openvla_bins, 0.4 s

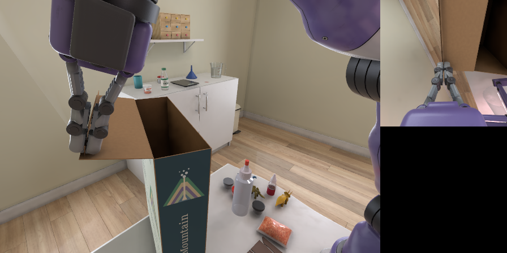R -101 11 189, -35 85 39, 88 16 44, 0. Camera 439, 0 -90 -43

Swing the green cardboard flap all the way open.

138 113 125 120 113 172 0
